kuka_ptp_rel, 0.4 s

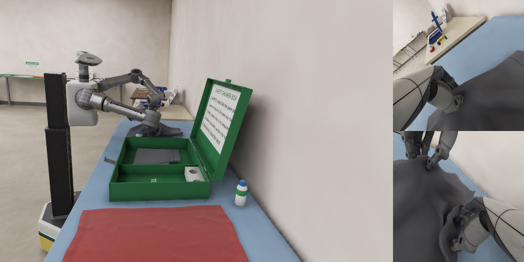R joints 69 40 -85 132 30 -90 100, 525 -18 24, 2 0 -100, 99 15 2, 46, tips 13 19 135, 25 81 135, 7 82 135, -11 82 131. L joints 102 44 -103 97 -92 92 -31, 568 153 78, -1 -8 -100, -20 -98 8, 0, tips 19 -50 130, 20 -66 135, 6 -65 134, -11 -61 132. Torso joints 624. Base. Camera 147 -1758 557, 38 89 -26, 92 -37 8

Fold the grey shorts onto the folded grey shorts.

R: PTP_REL {A1 -0.72, A2 -1.03, A3 -0.65, A4 -1.03, A5 -1.12, A6 0.16, A7 0.14}
R: GRIP(45.9)
R: SET_thumb({thumb_x -0.3, thumb_y 0.9, thumb_z -1.1})
L: PTP_REL {A1 -0.05, A2 -0.01, A3 -0.01, A4 -0.14, A5 -0.01, A6 -0.03, A7 -0.13}
